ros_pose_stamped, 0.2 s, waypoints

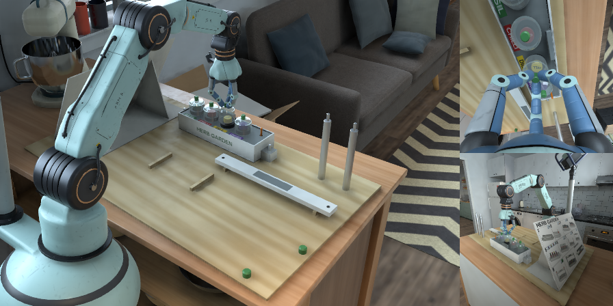R 582 38 146, 2 -1 -100, 66 -75 2, 9, tips 0 -13 146, 10 5 147, -11 6 146. Base. Camera -557 -840 889, 67 51 -54, 60 -80 0
pose: {position: {x: 0.5819, y: 0.0379, z: 0.1456}, orientation: {x: 0.935, y: 0.354, z: 0.009, w: 0.007}}
gripper: {position: 0.0090}
thumb: {thumb_x: 0.0000, thumb_y: -0.0134, thumb_z: 0.1461}
index: {index_x: 0.0098, index_y: 0.0053, index_z: 0.1468}
middle: {middle_x: -0.0114, middle_y: 0.0063, middle_z: 0.1462}
base: {forward: 0.0000, left: 0.0000, turn_left: 0.000}

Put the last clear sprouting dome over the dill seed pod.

pose: {position: {x: 0.5839, y: 0.0371, z: 0.1386}, orientation: {x: 0.935, y: 0.353, z: 0.011, w: 0.001}}
gripper: {position: 0.0000}
thumb: {thumb_x: 0.0000, thumb_y: -0.0071, thumb_z: 0.1431}
index: {index_x: 0.0026, index_y: 0.0003, index_z: 0.1427}
middle: {middle_x: -0.0043, middle_y: 0.0022, middle_z: 0.1423}
base: {forward: -0.0001, left: 0.0000, turn_left: 0.000}
